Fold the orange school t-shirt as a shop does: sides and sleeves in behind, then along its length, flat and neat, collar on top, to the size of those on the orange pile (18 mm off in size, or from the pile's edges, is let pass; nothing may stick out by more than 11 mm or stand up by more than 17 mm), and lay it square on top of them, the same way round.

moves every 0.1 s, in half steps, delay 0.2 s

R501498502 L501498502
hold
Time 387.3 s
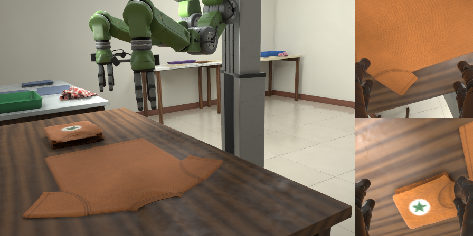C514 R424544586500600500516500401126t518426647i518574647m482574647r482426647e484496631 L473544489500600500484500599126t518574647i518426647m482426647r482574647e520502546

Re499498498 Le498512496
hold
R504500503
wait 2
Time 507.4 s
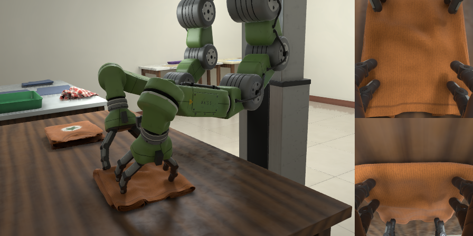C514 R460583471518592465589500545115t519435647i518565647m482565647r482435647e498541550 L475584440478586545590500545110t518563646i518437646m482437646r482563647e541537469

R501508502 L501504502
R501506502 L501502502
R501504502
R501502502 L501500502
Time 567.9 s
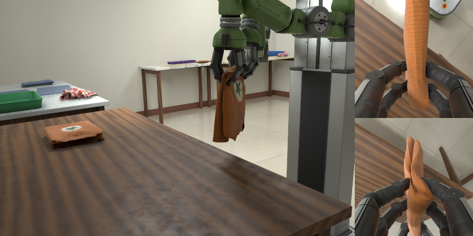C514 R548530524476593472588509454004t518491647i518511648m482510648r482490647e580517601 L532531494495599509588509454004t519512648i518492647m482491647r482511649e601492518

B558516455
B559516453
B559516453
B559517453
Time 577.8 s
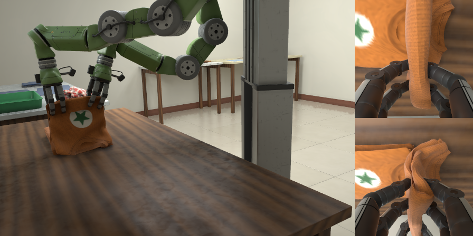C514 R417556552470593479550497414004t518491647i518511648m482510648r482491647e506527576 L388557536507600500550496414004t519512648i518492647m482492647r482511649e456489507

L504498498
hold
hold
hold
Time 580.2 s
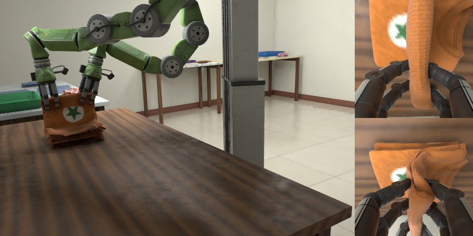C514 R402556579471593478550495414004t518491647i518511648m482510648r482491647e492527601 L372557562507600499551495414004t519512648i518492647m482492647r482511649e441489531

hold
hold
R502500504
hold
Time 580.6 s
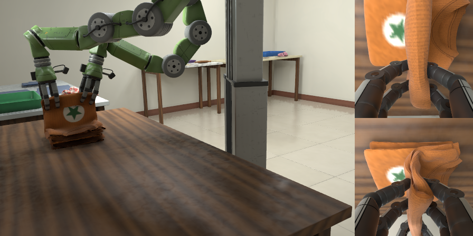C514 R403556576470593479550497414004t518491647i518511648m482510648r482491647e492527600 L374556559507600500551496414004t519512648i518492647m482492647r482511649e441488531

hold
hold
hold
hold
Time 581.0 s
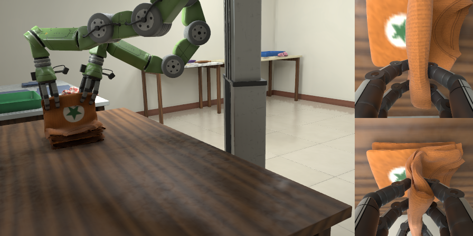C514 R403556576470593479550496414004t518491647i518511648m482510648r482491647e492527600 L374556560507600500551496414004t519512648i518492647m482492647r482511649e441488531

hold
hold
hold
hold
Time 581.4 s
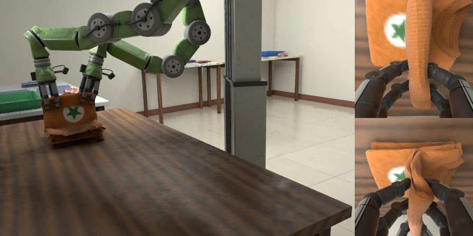C514 R403556576470593479550496414004t518491647i518511648m482510648r482491647e492527600 L374556560507600500551496414004t519512648i518492647m482492647r482511649e441488531

hold
hold
hold
hold
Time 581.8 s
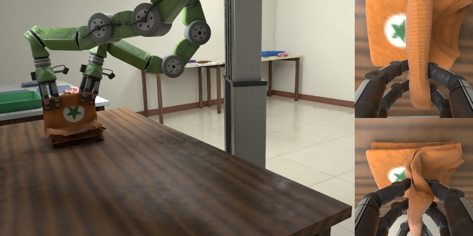C514 R403556576470593479550496414004t518491647i518511648m482510648r482491647e492527600 L374556560507600500551496414004t519512648i518492647m482492647r482511649e441488531

hold
R504498498 L505498497 B501499500
R504498495 L506498494 B501498500
R505498493 L505498493 B502497500
R507500492 L507498492 B502496500
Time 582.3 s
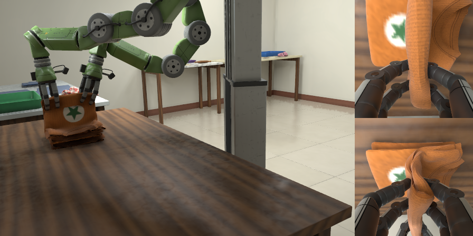C514 R403556576470593479550496414004t518491647i518511648m482510648r482491647e492527600 L374556560507600500551496414004t519512648i518492647m482492647r482511649e441488531

R508500489 L510498488 B503494500
R510498488 L510498485 B504493500
R512498484 L512498484 B505492500
R511498483 L513500482 B505492500
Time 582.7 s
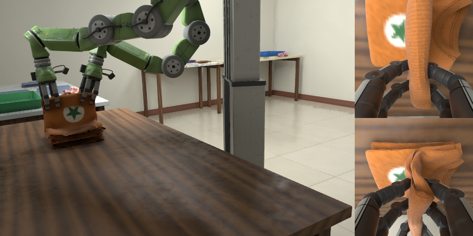C514 R403556576470593479550496414004t518491647i518511648m482510648r482491647e492528602 L374556560507600500551496414004t519512648i518492647m482492647r482511649e442490532

R512498480 L512500480 B505491500
R516498478 L516498478 B506490500
R517500477 L516496475 B507488500
R516500475 L516498475 B507488500
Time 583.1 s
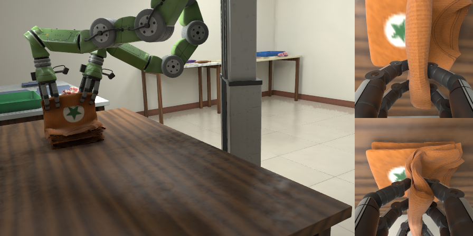C514 R403556576470593479550496414004t518491647i518511648m482510648r482491647e491528605 L374557560507600500551496414004t519512648i518492647m482492647r482511649e442492533

R515498476 L516500475 B507487500
R518498474 L518500474 B508487500
R519498472 L519498472 B508486500
R518500470 L519498472 B508486500
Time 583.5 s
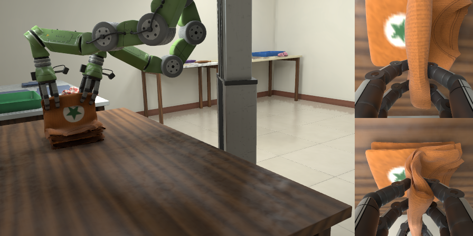C514 R403556576470593479550497414004t518491647i518511648m482510648r482491647e490528610 L374556560507600500551496414004t519512648i518492647m482492647r482511649e443495535

R519500472 L519498472 B508486500
R519498472 L519498472 B508486500
R519498472 L518498470 B508486500
R519498472 L519500472 B509486500
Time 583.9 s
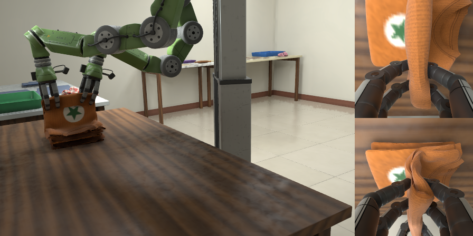C514 R403556576470593479550497414004t518491647i518511648m482510648r482491647e488529615 L374556560507600500551496414004t519512648i518492647m482492647r482511649e444498538

R519500472 L519500472 B509486500
R517500473 L516500471 B508486500
R517498473 L517498473 B507486500
R518498474 L518498474 B507487500
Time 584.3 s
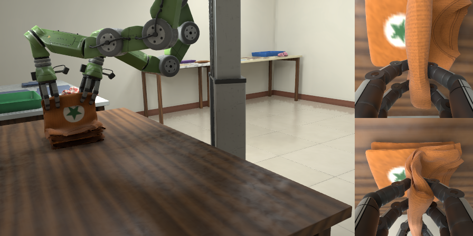C514 R403556576470593479550497414004t518491647i518511648m482510648r482491647e485529621 L374556559507600500551496414004t519512648i518492647m482492647r482511649e444500540

R517498477 L517498477 B507488500
R515498476 L516498478 B507489500
R513498477 L515500476 B507489500
R512500480 L514500479 B506490500
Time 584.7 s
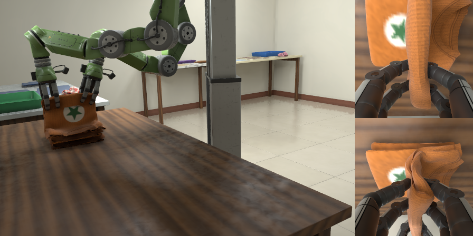C514 R403556576470593479550497414004t518491647i518511648m482510648r482491647e482529626 L374556560507600500551496414004t519512648i518492647m482492647r482511649e445502543

R511500483 L511498483 B505491500
R512498484 L512498484 B504492500
R511498487 L511498487 B504493500
R510498488 L510498488 B503495500
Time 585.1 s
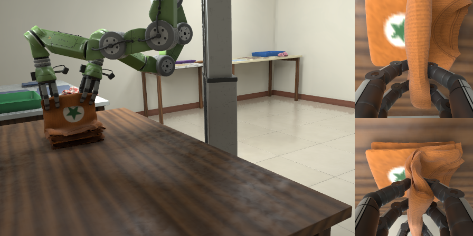C514 R403556576470593479550497414004t518491647i518511648m482510648r482491647e480529630 L374557560507600500551496414004t519512648i518492647m482492647r482511649e445503546

R507498492 L506498490 B503496500
R505500493 L505500493 B502497500
R504500495 L504500495 B501498500
R504498498
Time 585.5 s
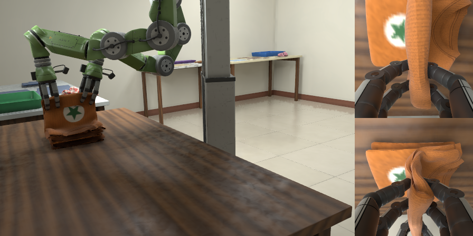C514 R403556576470593479550497414004t518491647i518511648m482510648r482491647e478529632 L374556560507600500551496414004t519512648i518492647m482492647r482511649e445503547

hold
hold
hold
hold
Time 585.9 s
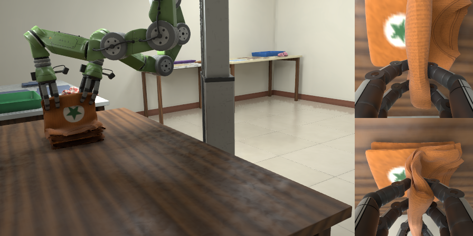C514 R403556576470593479550496414004t518491647i518511648m482510648r482491647e478529632 L374556559507600500551496414004t519512648i518492647m482492647r482511649e445503547

hold
R503498501
R503496501e495508496 L503496501e498504501
Re493516495 Le497510499
Re489520492 Le496514500
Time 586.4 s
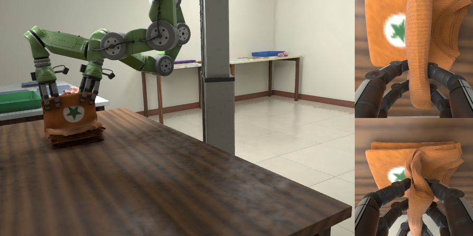C514 R403556576470593479550496414004t518491647i518511648m482510648r482491647e478529632 L374556559507600500551496414004t519512648i518492647m482492647r482511649e445503547

Re489518492 Le494512501
Re490514494 Le496508500
Re493510495 Le496504500
Re494508497 Le496504500
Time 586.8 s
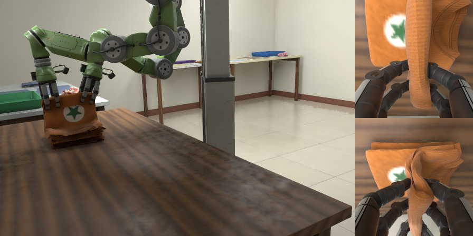C514 R403556576470593479550496414004t518491647i518511648m482510648r482491647e476533631 L374556559507600500551496414004t519512648i518492647m482492647r482511649e445506547

Re496506497 Le496504500
Re496504497 Le496502500
Re495510496
hold
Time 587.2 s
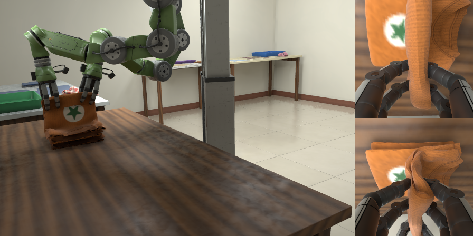C514 R403555576470593479550496414004t518491647i518511648m482510648r482491647e475535630 L374556559507600500551496414004t519512648i518492647m482492647r482511649e445507547

hold
hold
hold
hold
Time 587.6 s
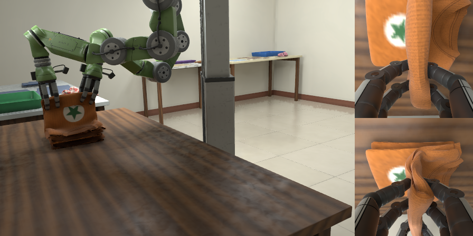C514 R403555576470593479550496414004t518491647i518511648m482510648r482491647e475536630 L374556559507600500551496414004t519512648i518492647m482492647r482511649e445508548

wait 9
R501500502 L501500502
hold
R500504504497500499500 L500502504497500499500
R498506508 L499506507
R497508511497500499500 L497508511497500499500
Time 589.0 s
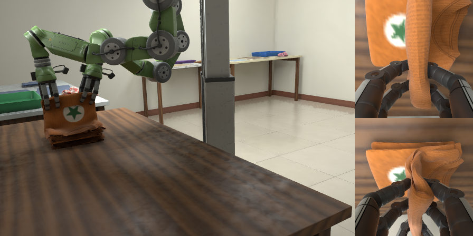C514 R403556576470593479550496414004t518491647i518511648m482510648r482491647e475536630 L374556560507600500551496414004t519512648i518492647m482492647r482511649e444508548

R497510511496500497500 L495508512497500499500
R495512512496502497500 L495512512496500497500
R493514513495502498500 L494514514495502498500
R492516515495500498500 L492516515495502498500
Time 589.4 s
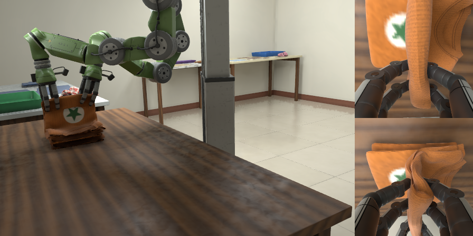C514 R402558578472593476551494414004t518491647i518511648m482510648r482491647e475537631 L373558561508600497551494414004t519512648i518492647m482492647r482511649e443508549

R492518518494500497500 L492518515494500497500
R493520517494500497500 L493520517494500497500
R492522518494500497500 L493522517494500497500
R492524518494500497500 L492522515494500497500
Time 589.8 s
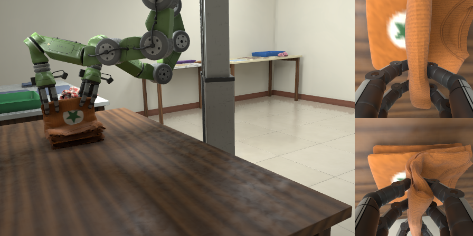C514 R400562581473593473550489414004t518491647i518511648m482510648r482491647e476538633 L371562564511599493550489414004t519512648i518492647m482492647r482511649e439508552

R492524515493500495500 L493522517494500497500
R492524515491500496500 L493524517492500498500
R492522515492502498500 L492524515492500498500
R495522516494502497500 L492522515494500497500
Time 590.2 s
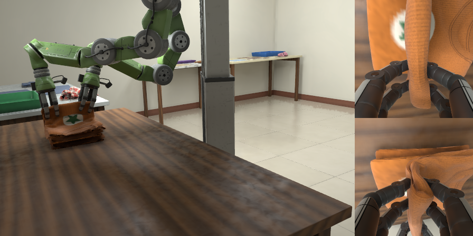C514 R398566584476592469550484415004t518491647i518511648m482510648r482491647e477540634 L369567568514598489550483415004t519512648i518492647m482492647r482512649e435508555

R494522514494500497500 L493520513494500497500
R495520512494500497500 L497520511495500498500
R496518509495500498500 L497516511495502498500
R498514508496500497500 L498512508
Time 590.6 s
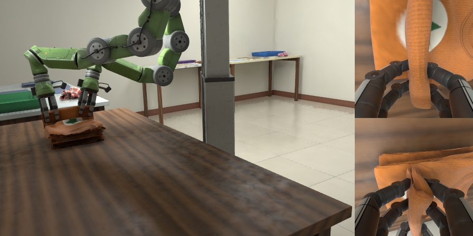C514 R396572588479590463549477416004t518491647i518511648m482510648r482491647e478541636 L367573571517597483549476416004t519512648i518492647m482492647r482512649e430507559

R499512507496500497500 L498510505497500499500
R499508503 L501508502497500499500
R500506500 L500506500
R500504500
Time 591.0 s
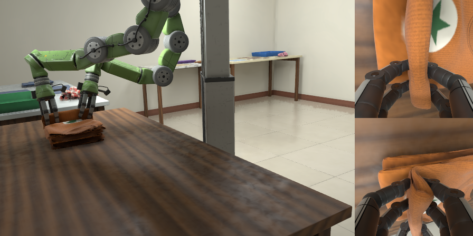C514 R395575590481590460549473417005t518491647i518511648m482510648r482491647e478541636 L366576573519596480549473417004t519512648i518492647m482492647r482512649e427506561

L502502499
hold
hold
hold
hold
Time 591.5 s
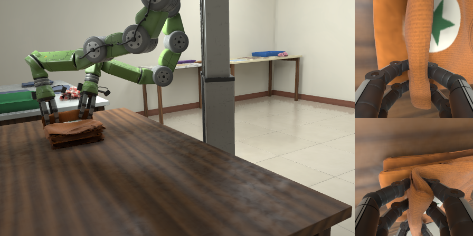C514 R395576590481589459549473417005t518491647i518511648m482510648r482491647e478541636 L366577573519596479549472417004t519512648i518492647m482492647r482512649e426506562

Rt501511495i500481491m500481491r500516493 Lt499487494i500517492m500516493r500480491
R501502502t501499498i500495496m500496496r500502498 Lt499499497i500502497m500502497r500495495
Rt501483499i500514498m500515498r500484500 L501502502t499514499i500483500m500483500r500513498
R501500502t500478499i500522499m500522498r500477500 Lt499520499i500475500m500476500r500521498
R499498503t500478500i500524500m500524499r500476500 L499498503t500521499i500474499m500475500r500523499
R497496504501500502500t500489500i500514500m500514500r500486500 L500496504503500501500t500511500i500485500m500485500r500515500
R498496505503500501500i500505500m500505500r500495500 L498496505t500503500i500495500m500495500r500505500
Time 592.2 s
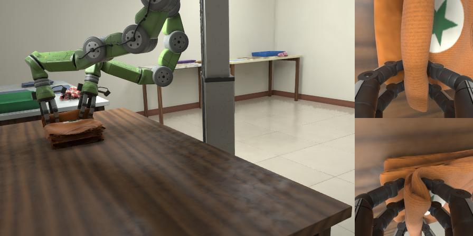C514 R395576590481589459549473417018t519481646i518516646m482516646r482484646e478542637 L366577574519596479549472417017t518519647i518485647m482485646r482516646e426506562

R498496505503500501500t500498500 L498498505
R497496506t500500501 L498498508503500501500t500498500i500505500m500505500r500495500
R496498509502500504500t500501500 L498498508504500503500t500494499i500510498m500510498r500490498
R496496509504500503500 L496496509t500493499i500510498m500510498r500490498
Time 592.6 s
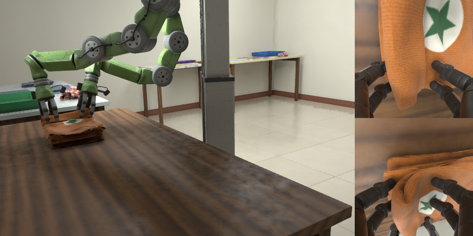C514 R394576592481590461549474417052t519466646i518534647m482533646r482466647e477541636 L365577575519596480549473417051t518534647i518466647m482466646r482534646e425505562

R497496511t500501500 L497498511504500503500i500506499m500506499r500494499
R495496512504500503500 L495498512504500503500
R495498512504500503500 L495498512504500503500r500499501
R493498513504500503500 L493496513504500503500m500500501r500500501
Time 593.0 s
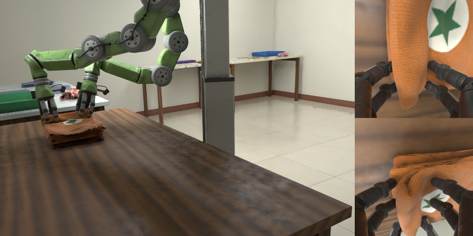C514 R393575594480590462549476416051t519467646i518533647m482533646r482467647e477541637 L364577577517597482549475416037t518528646i518475645m482475645r482525645e425505563

R491496514504500503500 L494498514504500503500t500500501i500499501m500499501
R492496515504500503500 L494498514504500503500
R494498514505500502500 L494498514506500503500
R494498514505500502500 L492496515t500499500
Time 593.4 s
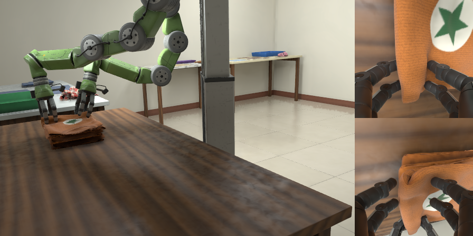C514 R391575597478591465550479416051t519467647i518533647m482533646r482467647e476541637 L362577580516598485549479416035t518527646i518476646m482476646r482525646e424504564

R492498515505500504500 L494498514504500503500
R492498515505500504500 L494498514505500504500
R494498514504500503500 L493498513505500504500
R495498512504502503500 L493498513504500503500
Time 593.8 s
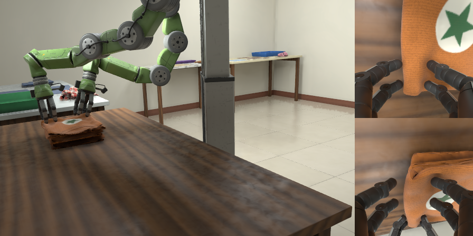C514 R389574601476592468550483415051t519467647i518533647m482533646r482467647e476541637 L360576584514598488550482415036t518526647i518475646m482475646r482525646e423503565

R494500510 L495496512504500503500
R496500509503500501500 L497498511
R498498508503500501500 L498498508503500501500
R498498505503500501500 L500498504503500501500
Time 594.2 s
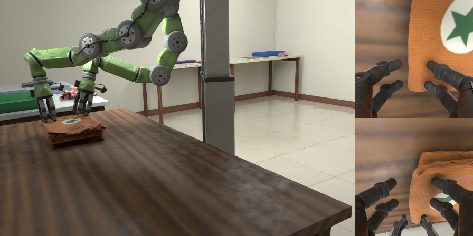C514 R387574604475592470550486414051t519467647i518534647m482533646r482467647e475541637 L358576587512599491550486415035t518526646i518475646m482475646r482525646e422502566

R499498503 L501498502
hold
hold
hold
